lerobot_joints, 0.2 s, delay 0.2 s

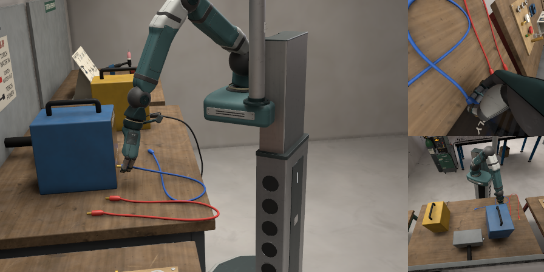R joints -63 41 113 7 -64, 302 430 913, 49 -22 -84, -40 80 -45, 11, tips 13 35 123, 20 60 125, 4 62 125. Torso joints 728. Base. Camera -632 1584 1507, 46 -83 -32, -88 -47 -3
{"j1.pos": -63.4, "j2.pos": 40.6, "j3.pos": 113.0, "j4.pos": 6.7, "j5.pos": -64.1, "grip.pos": 11, "thumb_x.pos": 13.4, "thumb_y.pos": 34.8, "thumb_z.pos": 123.1, "index_x.pos": 20.2, "index_y.pos": 59.7, "index_z.pos": 125.0, "middle_x.pos": 3.9, "middle_y.pos": 61.7, "middle_z.pos": 124.8, "t1.pos": 728.3, "forward.pos": 0.0, "left.pos": 0.0, "turn_left.pos": 0.0}

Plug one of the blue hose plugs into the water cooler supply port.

{"j1.pos": -63.1, "j2.pos": 41.2, "j3.pos": 111.7, "j4.pos": 7.4, "j5.pos": -64.4, "grip.pos": 0, "thumb_x.pos": 15.3, "thumb_y.pos": 60.6, "thumb_z.pos": 112.2, "index_x.pos": 19.8, "index_y.pos": 42.7, "index_z.pos": 118.0, "middle_x.pos": 4.5, "middle_y.pos": 50.8, "middle_z.pos": 120.0, "t1.pos": 728.4, "forward.pos": -0.2, "left.pos": 0.0, "turn_left.pos": 0.0}
